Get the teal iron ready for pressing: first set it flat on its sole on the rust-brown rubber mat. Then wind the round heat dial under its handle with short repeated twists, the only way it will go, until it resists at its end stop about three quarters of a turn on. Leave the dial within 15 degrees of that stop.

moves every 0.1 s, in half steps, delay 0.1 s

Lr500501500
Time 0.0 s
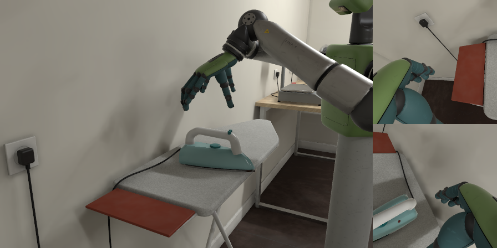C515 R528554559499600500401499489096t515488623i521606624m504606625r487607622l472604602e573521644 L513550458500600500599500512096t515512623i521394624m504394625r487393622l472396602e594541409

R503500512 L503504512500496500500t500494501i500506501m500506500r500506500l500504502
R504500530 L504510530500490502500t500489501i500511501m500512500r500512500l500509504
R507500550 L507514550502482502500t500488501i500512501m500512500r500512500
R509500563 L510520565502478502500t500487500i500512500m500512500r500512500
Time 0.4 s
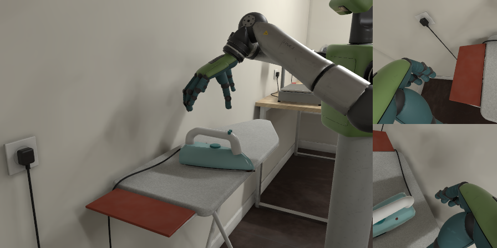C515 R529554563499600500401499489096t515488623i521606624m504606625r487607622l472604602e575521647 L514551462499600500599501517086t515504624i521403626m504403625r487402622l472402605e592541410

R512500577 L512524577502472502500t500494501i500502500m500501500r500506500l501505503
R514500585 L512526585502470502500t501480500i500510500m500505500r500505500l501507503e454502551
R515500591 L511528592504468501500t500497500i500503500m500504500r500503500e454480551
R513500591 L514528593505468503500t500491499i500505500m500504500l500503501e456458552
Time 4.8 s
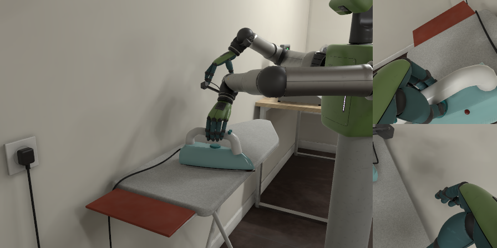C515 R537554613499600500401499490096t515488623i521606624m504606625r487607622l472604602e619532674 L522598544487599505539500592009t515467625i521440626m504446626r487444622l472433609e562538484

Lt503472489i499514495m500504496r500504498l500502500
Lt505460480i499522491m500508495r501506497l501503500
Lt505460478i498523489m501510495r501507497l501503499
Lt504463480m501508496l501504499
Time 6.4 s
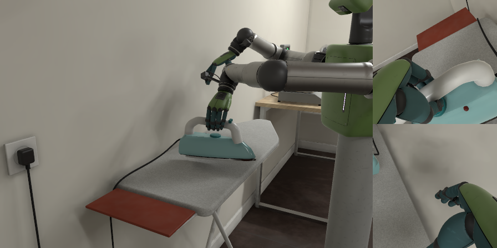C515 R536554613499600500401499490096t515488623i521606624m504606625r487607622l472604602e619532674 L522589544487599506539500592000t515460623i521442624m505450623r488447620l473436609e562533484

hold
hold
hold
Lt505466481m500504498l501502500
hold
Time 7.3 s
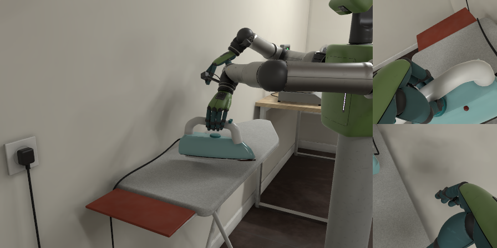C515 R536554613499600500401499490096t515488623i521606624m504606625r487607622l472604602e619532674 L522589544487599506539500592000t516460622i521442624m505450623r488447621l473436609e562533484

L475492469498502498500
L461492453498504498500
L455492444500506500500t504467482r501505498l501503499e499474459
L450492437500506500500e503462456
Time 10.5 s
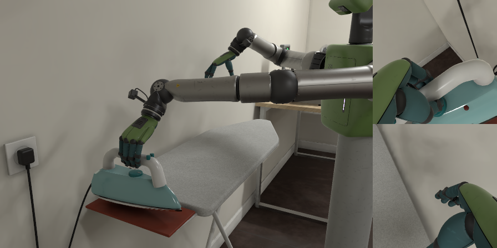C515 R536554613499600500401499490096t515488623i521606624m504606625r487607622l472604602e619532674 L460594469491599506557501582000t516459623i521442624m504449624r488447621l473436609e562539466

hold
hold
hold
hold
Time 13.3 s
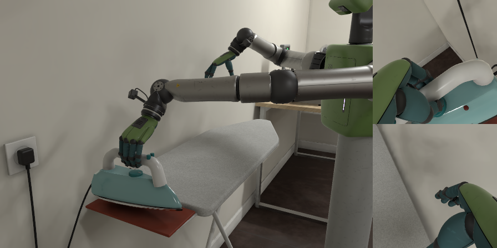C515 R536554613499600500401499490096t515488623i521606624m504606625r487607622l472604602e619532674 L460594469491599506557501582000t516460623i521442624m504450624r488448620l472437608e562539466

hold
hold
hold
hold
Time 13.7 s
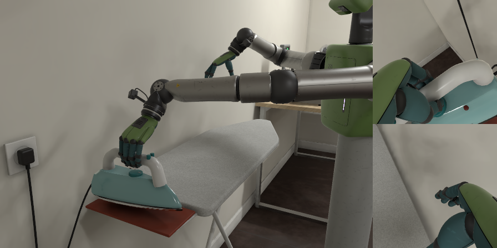C515 R536554613499600500401499490096t515488623i521606624m504606625r487607622l472604602e619532674 L460594469491599506557501582000t516460623i521442624m504449624r488448620l472437608e562539466

hold
hold
hold
hold
L502500500
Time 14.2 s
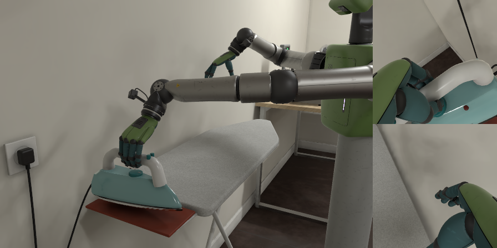C515 R536554613499600500401499490096t515488623i521606624m504606625r487607622l472604602e619532674 L460594469491599506557501582000t516460623i521442624m504449624r488448620l472437608e562539466

L504508499500502500500
L504512499500504500500
L504510499
L502510500498502500500
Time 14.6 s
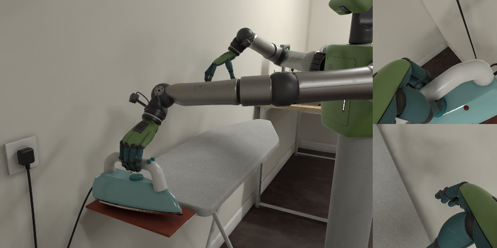C515 R536554613499600500401499490096t515488623i521606624m504606625r487607622l472604602e619532674 L460597469491599506558500581000t516460623i521442624m504449624r488448620l472437608e563540464

L502510500
L502508500
L502506500
L502504502
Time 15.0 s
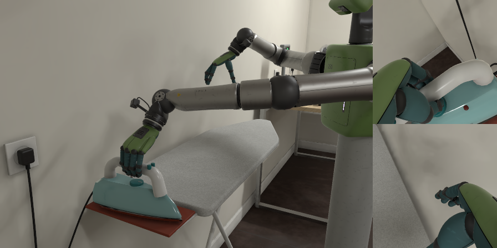C515 R536554613499600500401499490096t515488623i521606624m504606625r487607622l472604602e619532674 L460601469491599506559501581000t516460623i521442624m504449624r488448620l472437608e563542464

L500504502t502470485r500503499e499500504
L500504502e499500506
Le499500504
L503504503
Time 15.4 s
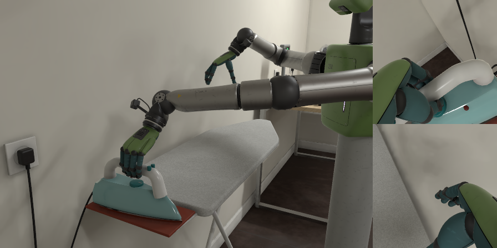C515 R537554613499600500401499490096t515488623i521606624m504606625r487607622l472604602e619532674 L460602469490599506559501581000t515459623i521442624m504450624r488448620l472437608e563542464

hold
hold
hold
hold
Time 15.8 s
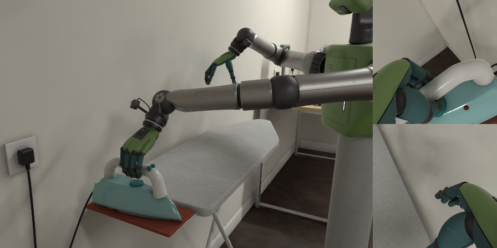C515 R537554613499600500401499490096t515488623i521606624m504606625r487607622l472604602e619532674 L460602469490599506559501581000t515459622i521442624m504450624r488448620l472437608e563542464

hold
hold
hold
hold
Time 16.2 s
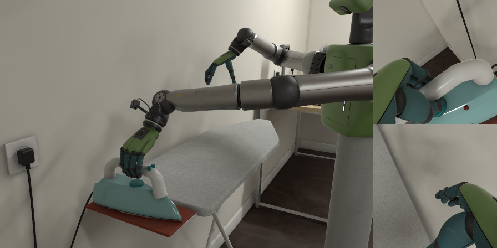C515 R537554613499600500401499490096t515488623i521606624m504606625r487607622l472604602e619532674 L460602469490599506559501581000t515459622i521442624m504450624r487448620l472437608e563542464

hold
hold
hold
hold
L501502504t502473488i499522491
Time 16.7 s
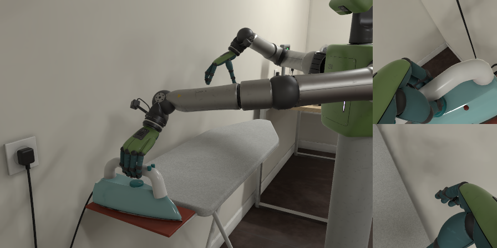C515 R537554613499600500401499490096t515488623i521606624m504606625r487607622l472604602e619532674 L460602469490599506559501581000t515459622i521442624m504450624r487448620l472437608e563542464

L501508504502500500500t500488496i500510497m500501500r500502499l500502500
Lt501500500i501500500m500499500r500499500l500499500
Lt500501500i501500500
Lt500501500i500499500m500498500r500498500l500498500
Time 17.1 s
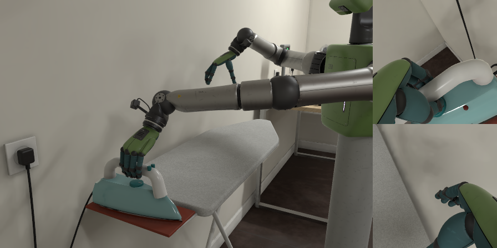C515 R537554613499600500401499490096t515488623i521606624m504606625r487607622l472604602e619532674 L460602469490599507558500581001t516461623i521440625m504449624r487447620l472437609e563542464

Lt500502500m500497500r500497500l500497500
Lt500504500i500498499m500496500r500496500l500496500
Lt500511501i500490500m500486501r500490500l500491500
Lt500517501i500481500m500482501r500485501l500486501
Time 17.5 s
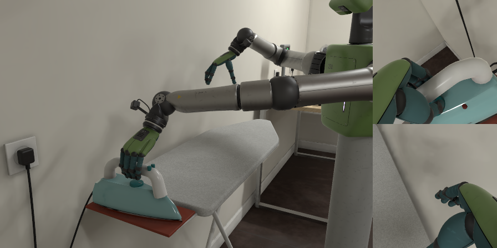C515 R537554613499600500401499490096t515488623i521606624m504606625r487607622l472604602e619532674 L460603469490599507559500581007t515464623i521438624m504445624r487444620l472433609e563543465

Lt500518501i500482500m500480501r500481501l501488500
L503502497498498500500i500492500r500487501l500493500
L505506495498494498500i500501500r500492500l500498500
L509510492498488498500
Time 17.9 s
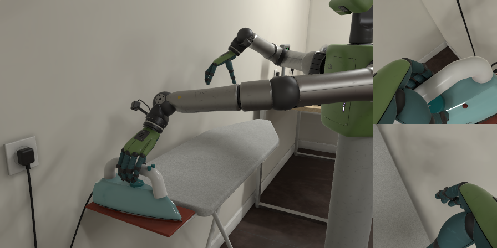C515 R537554613499600500401499490096t515488623i521606624m504606625r487607622l472604602e619532674 L461603469490599506558501582045t515482624i521420625m504424625r487424621l473420609e563543464

L510512492498486498500t500501500m500499500r500498500
L510512492498486498500
L510512492497486497500
L509510494497490497500
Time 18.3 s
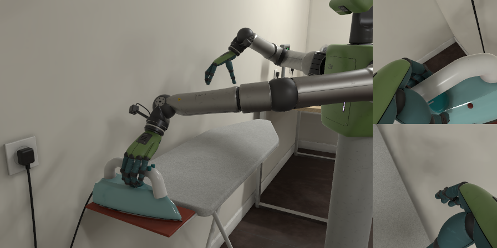C515 R537554613499600500401499490096t515488623i521606624m504606625r487607622l472604602e619532674 L463605467491600503549502587046t515484624i521423625m504422625r487422621l472419609e563544466

L505506497498492498500
L502502498
L502502500
L502500498
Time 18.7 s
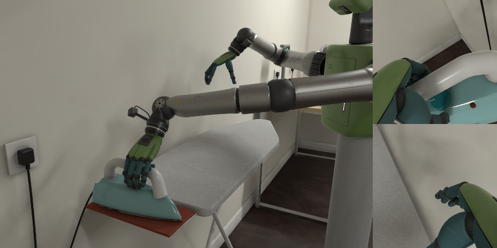C515 R537554613499600500401499490096t515488623i521606624m504606625r487607622l472604602e619532674 L464607466492600501545502589046t515484624i521423625m504422625r487422621l472419609e563545469

hold
hold
hold
L500502500t500494500i500505500m500505500r500505500l500505500
L500504500t500489500i500510500m500511500r500511500l500511500
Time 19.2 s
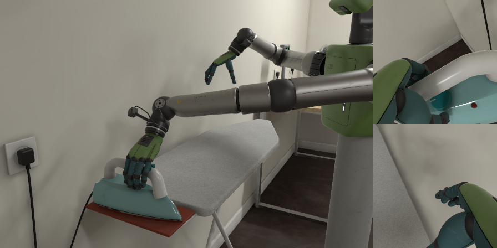C515 R537554613499600500401499490096t515488623i521606624m504606625r487607622l472604602e619532674 L464607466492600501545502589046t515484624i521423625m504422625r487422621l472420609e563545468

L500504500t500488500i500511500m500512500r500512500l500512500
Lt500500499i500499500m500498500r500503500l500503500
Lt501495498i500501499m500497499
L500504502t501488497i499504499m500498499
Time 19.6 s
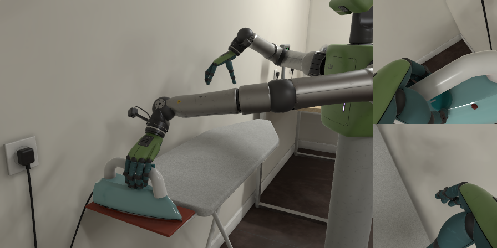C515 R537554613499600500401499490096t515488623i521606624m504606625r487607622l472604602e619532674 L464607466492600501545502589036t515478624i521427626m504429626r487432621l472430609e563545468

L498502500497510497500i499506499m500501499
L498500498494524491500t501487497i499510498m500505499r500501500l500501500
L497500497494540493500r500503500l500503500e506486450
L497500497498554498500e511480416
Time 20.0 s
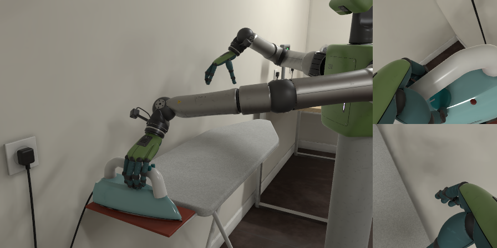C515 R537554613499600500401499490096t515488623i521606624m504606625r487607622l472604602e619532674 L464607466496600499556503583033t515476624i520427625m504429625r487430621l472428609e563545468

L499498496498562500500t501486498
L500498498498562500500m500501500
L498498498498554500500t501485497i501510499m500501500l500501500
L498498498500542500500i501511498m500502499r500502500l500502500
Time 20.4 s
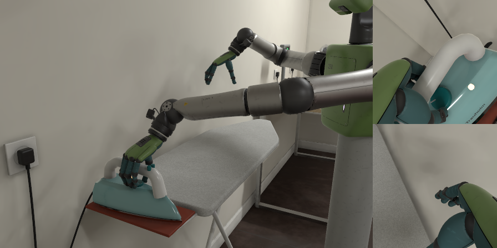C515 R537554613499600500401499490096t515488623i521606624m504606625r487607622l472604602e619532674 L464607466496600499586504551032t515476624i520427625m504430625r487433621l473431609e566542451

L500498498500522500500
hold
Lt500487497i499509498m500501500
Lt500490498i499508499
Lt500492498i499506499
L500496500500498500500t500497500i500502500m500501500
L500496500500494500500t500501500i501500500m500500499r500499500l500499500
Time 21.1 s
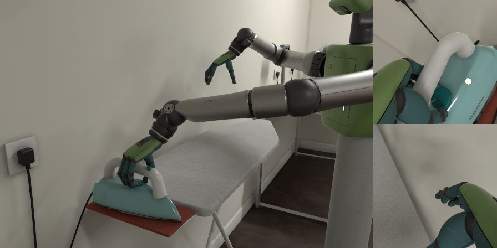C515 R537554613499600500401499490096t515488623i521606624m504606625r487607622l472604602e619532674 L464607466496600499592504539032t515476624i521427626m504430624r487435621l473432609e568542445

L500496500502492500500i500499500m500499500r500498500l500498500
L500498502502486500500t501501500i500498500m500497500r500497500l500497500
L500502502500472500500t501502500i500497500m500496501r500497500l500497500
L500504502500456500500t500507500i500494500m500494500r500493500l500493500
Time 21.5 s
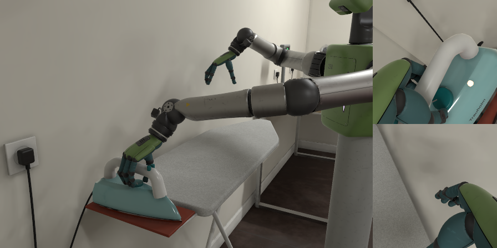C515 R537554613499600500401499490096t515488623i521606624m504606625r487607622l472604602e619532674 L464606466496600499589503545035t515478625i522426626m504429624r487433621l473431609e567542447

L500504502502440500500i500497500r500490500l500490500e481502574
L500504502504430499500m500496501
L503500503505436505500
L505502503506454507500
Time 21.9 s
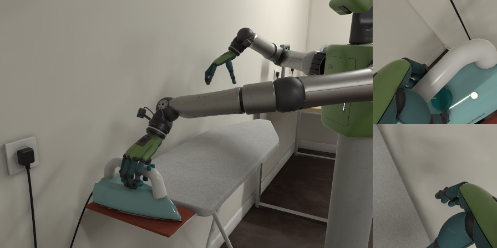C515 R537554613499600500401499490096t515488623i521606624m504606625r487607622l472604602e619532674 L464606466496600500563503578046t515484625i522422626m504423625r487423621l473421609e563543462

L502500498503474505500
Li499500500
hold
hold
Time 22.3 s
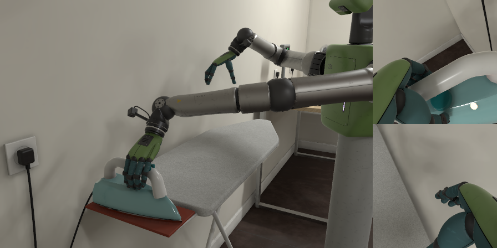C515 R537554613499600500401499490096t515488623i521606624m504606625r487607622l472604602e619532674 L464606466492600501544503590047t515484625i521422626m504422626r487422621l473420609e562545469

L500504500500502500500t500496500i500503500m500503500r500503500l500502500
L500506500t500490500i500509500m500509500r500508500l500507500
Lt500488500i500513500m500512500r500512500l500511500
Lt500498499i500502499m500501499r500506500l500506500
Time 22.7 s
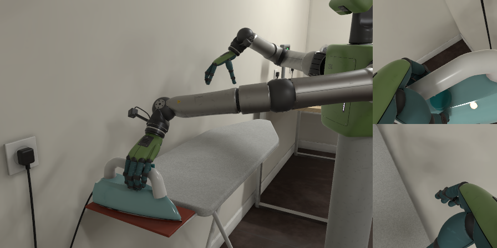C515 R537554613499600500401499490096t515488623i521606624m504606625r487607622l472604602e619532674 L464607466492600501545503589040t515481625i521425626m504426626r487425621l473423609e563545469

Lt501496499i500501499m500499499
L500502502500504498500t501495498
L500500500497520495500t501493499i500505499m500502500r500502500l500503500
L498500500494540493500i500506499m501503500
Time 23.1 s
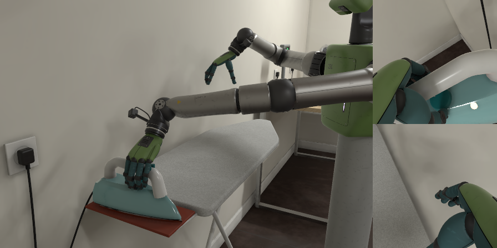C515 R537554613499600500401499490096t515488623i521606624m504606625r487607622l472604602e619532674 L464607466492600501546503589036t515478624i521426625m504427625r487431621l473429609e563545469

L498498498495564495500t500493499i500507499
L498496498496580499500t500491498i500507499e521480397
L500496498498572500500m500502499
L500498498500556500500t500492499
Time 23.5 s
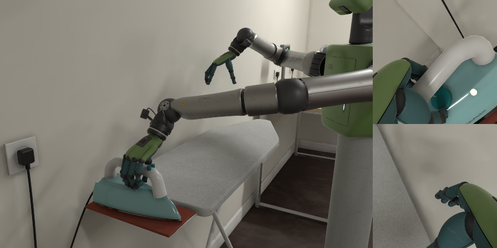C515 R537554613499600500401499490096t515488623i521606624m504606625r487607622l472604602e619532674 L464607466496600499579504561034t515477624i521427625m504430625r487434621l473432609e565542453

L498500498500532500500t501491499i500507499r500501500l500501500
L498500498500512500500
Lt501489498i499508499m500502500
L500500500
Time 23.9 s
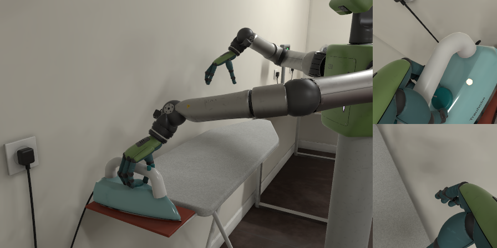C515 R537554613499600500401499490096t515488623i521606624m504606625r487607622l472604602e619532674 L464607466496600499593504537032t515477624i521428625m504431624r487434621l473432609e568542445

hold
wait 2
L500498498500498500500t501491498i500506499
L500496498500494500500t501496500i500502500m500501500
L500496500500490500500t500501500i500499500m500499500
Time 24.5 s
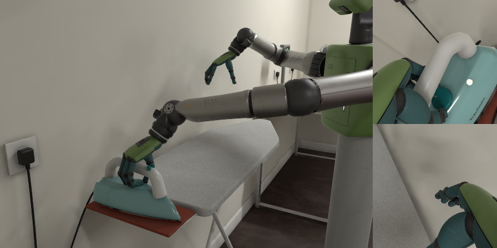C515 R537554613499600500401499490096t515488623i521606624m504606625r487607622l472604602e619532674 L464607466496600499592504538032t515477624i521428626m504432625r487435621l473433609e568542445

L500498500500486500500t500501500i500499500m500498500r500498500l500498500
L500500502502472500500t500502500i500498500m500497500r500497500l500497500
L500502502502456500500t500502500i500497500m500497500r500497500l500496500
L500504502502440500500t500505500i500495500m500495500r500494500l500494500
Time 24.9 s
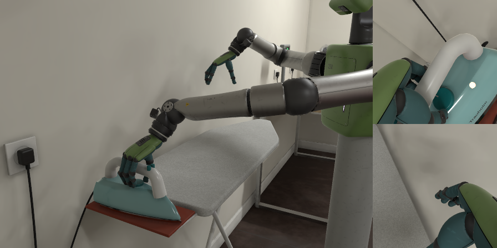C515 R537554613499600500401499490096t515488623i521606624m504606625r487607622l472604602e619532674 L464606466496600499587503550035t514479625i521427626m504430625r487433621l473431609e567542448

L500504502502430500500t500505500m500494501r500490500l500490500
L503502503505438503500t501504500
L505502503506452507500
L502502498503474505500m500498500
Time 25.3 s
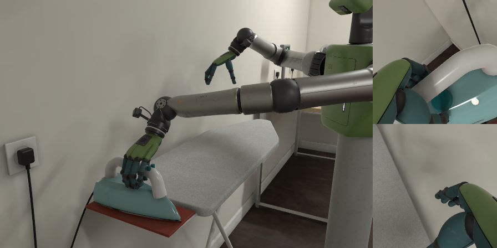C515 R537554613499600500401499490096t515488623i521606624m504606625r487607622l472604602e619532674 L464607466495600500555502583045t514484625i521422626m504424625r487423622l473421610e563545465

hold
hold
L502500500500500500500
hold
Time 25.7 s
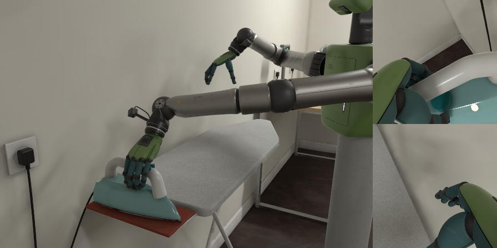C515 R537554613499600500401499490096t515488623i521606624m504606625r487607622l472604602e619532674 L464607466492600501545502589047t515484625i521422626m504422625r487422621l473420609e563545469

hold
L498502502500504498500t500496500i500504500m500503500r500503500l499501500
L498504502500506498500t500491500i500509500m500509500r500508500l499507500
Lt500487500i500513500m500512500r500512500l500511500
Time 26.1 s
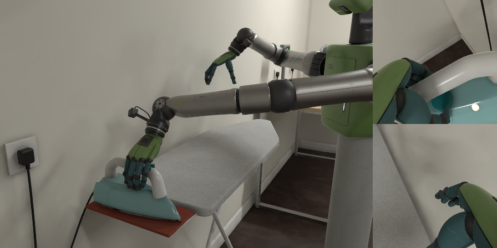C515 R537554613499600500401499490096t515488623i521606624m504606625r487607622l472604602e619532674 L464607466493600501546502589046t515484625i521423626m504423625r487422622l473420609e563545468

Lt500497499i500502499m500500499r500506500l500507500
Lt500495498i500502498m500498499
L500502500500502498500t501494498m500497499
L500500500497512497500t501490499i499507499m500503500r500503500l500503500
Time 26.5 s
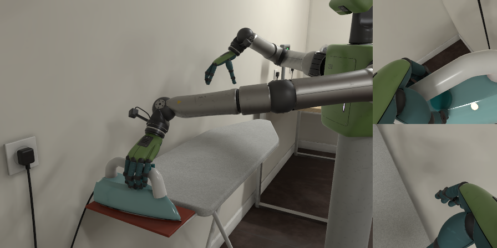C515 R537554613499600500401499490096t515488623i521606624m504606625r487607622l472604602e619532674 L464607466493600501547502588036t515479624i521427625m504427625r487432622l472429610e563546468

L498498498495524495500t501490499i499508500m500504500e501488475
L498498498495540497500t501489498i500509499m500504500
L499498496498554498500t501488497i500509498
L499498496498562500500t502486497i500510498m500503499r500501500l500501500
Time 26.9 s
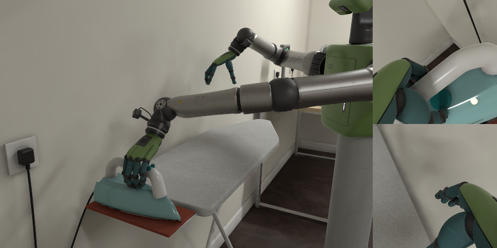C515 R537554613499600500401499490096t515488623i521606624m504606625r487607622l472604602e619532674 L464607466496600499562503578033t514477624i521428626m504430625r487434622l473432610e563544462

L498498498498564500500
L498498498498554500500t499489498i500508499m500501500
L498498498500540500500t499488498e513494465
L500500498500522500500t500487497
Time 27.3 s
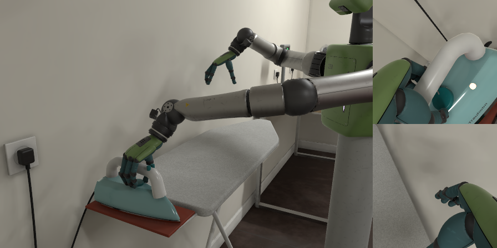C515 R537554613499600500401499490096t515488623i521606624m504606625r487607622l472604602e619532674 L464607466496600498590504544032t516478624i521429626m504432624r487435622l473433610e567543447

Lt501485497i500509498m500501500r500501500l500501500
L500500498t501484497i500511498m500502500l500502500
L498500498502500500500t501483496
hold
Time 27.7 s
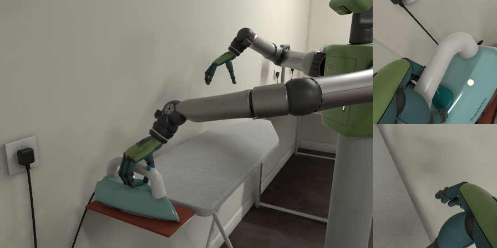C515 R537554613499600500401499490096t515488623i521606624m504606625r487607622l472604602e619532674 L464607466496600499594504535031t515477625i522429626m504433625r487436622l473434610e568542445

Lt502482495i499511497
hold
L500500498
hold
